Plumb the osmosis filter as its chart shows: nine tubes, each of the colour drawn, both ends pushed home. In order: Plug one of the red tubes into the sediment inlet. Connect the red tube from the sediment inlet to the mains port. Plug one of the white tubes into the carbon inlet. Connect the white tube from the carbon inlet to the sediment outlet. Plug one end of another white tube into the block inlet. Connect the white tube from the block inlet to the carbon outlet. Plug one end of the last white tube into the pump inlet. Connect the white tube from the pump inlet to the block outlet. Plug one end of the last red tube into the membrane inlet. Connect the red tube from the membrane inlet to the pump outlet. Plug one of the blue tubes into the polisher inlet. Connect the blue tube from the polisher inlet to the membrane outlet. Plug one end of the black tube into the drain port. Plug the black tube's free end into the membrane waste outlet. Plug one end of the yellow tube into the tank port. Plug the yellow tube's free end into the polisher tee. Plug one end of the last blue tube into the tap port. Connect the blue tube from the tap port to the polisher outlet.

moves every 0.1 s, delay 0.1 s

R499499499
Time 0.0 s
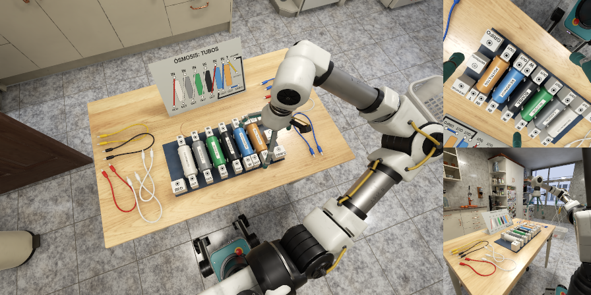C569 R535658317500600500410500456175t500404700i583548700m417548700e616614295

R499497498
R500492498e501504503
R500486497501500500500e500502504
R501479497e500497504
R500473497e500489501
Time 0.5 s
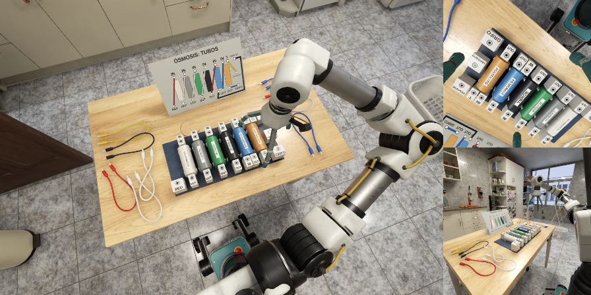C569 R535658319500600500410500456175t500404700i583548700m417548700e615616297

R500468497e498486501
R499471497e498486501
R499472499e499484499
R499477499e501484498
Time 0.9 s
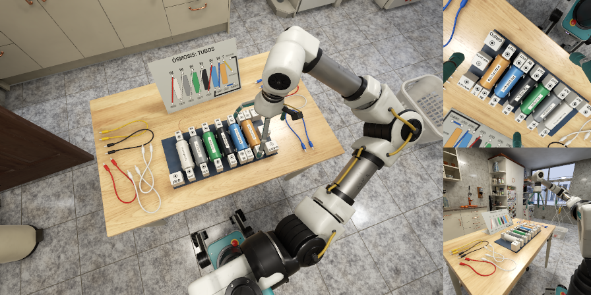C569 R530657328500600501410500457175t500404700i583548700m417548700e609619308

R500474498e501481497
R499471498e501480497
R499471499501500500500e500479497
R499472499e500479497
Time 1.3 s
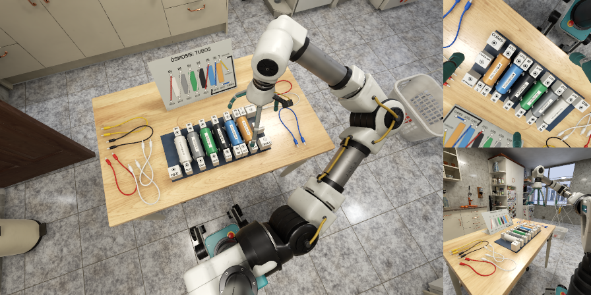C569 R525658339500600501410500456175t500404700i583548700m417548700e602621318

R499474499e501479496
R499475499500500500500e501481497
R499475499e501481497
R499474499e500481498
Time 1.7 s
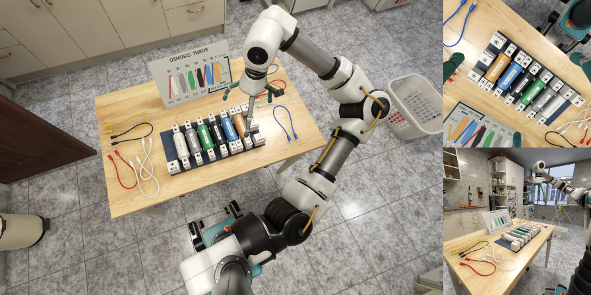C569 R521658347500600501410500456175t500404700i583548700m417548700e598623325

R499474499e500480498
R499472499e500479498
R499473499e500479498
R499473499e500480499
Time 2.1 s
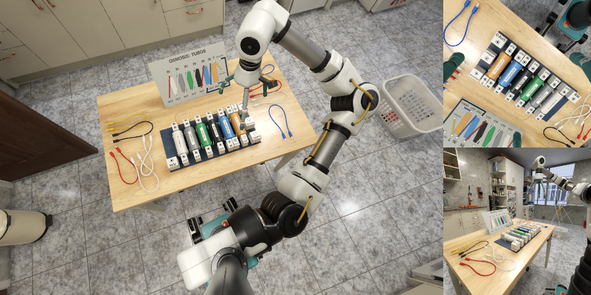C569 R517659354500600501410500456175t500404700i583548700m417548700e594625332

R499473499e499480499
R499474499e499481499
R499476499e500483499
R499478499500500500500e501483499
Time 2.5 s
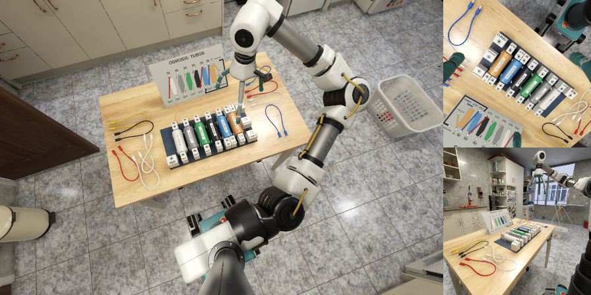C569 R514659360500600501410500456175t500404700i583548700m417548700e590626338

R499478499e502480498
R499479498e503478497
R499483498500500500500e503481497
R499489499e503488498
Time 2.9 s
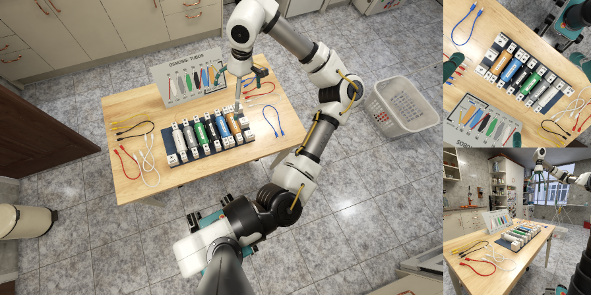C569 R512660364500600500410500456175t500404700i583548700m417548700e588628341

hold
hold
R500498498500500500500
hold
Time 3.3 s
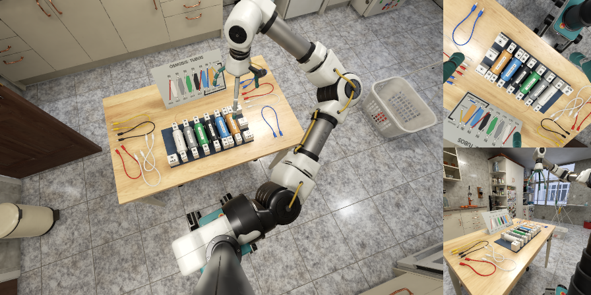C569 R511662366500600500410500456175t500404700i583548700m417548700e587628343

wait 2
R489508499t500502500i498499500m502499500e498497500
R478519501t500508500i493496500m507496500e494492501
R465531503t500512500i490494500m510494500e486491505
R457539504t500511500i490494500m510494500e478497511
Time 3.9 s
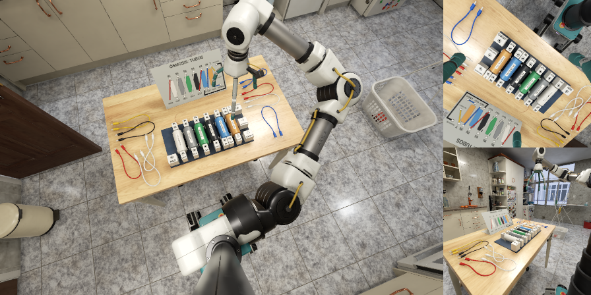C569 R509664366500600500410500456173t500407700i580546700m420546700e586627343

R451545504t500511500i491495500m509495500e474504515
R448549504t500511500i490495500m510495500
R446551505t500511500i491495500m509495500
R445551505t500511500i491495500m509495500
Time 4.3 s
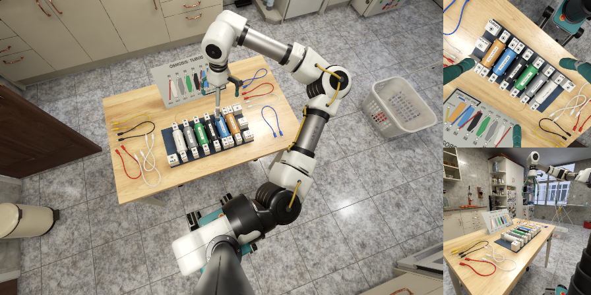C569 R492681368500600500410500456138t500425700i565538700m435538700e574627349

R443548505t500511500i491494500m509494500
R443542505t500511500i491494500m509494500
R446534504t500511500i490494500m510494500
R452525503t500511500i490495500m510495500
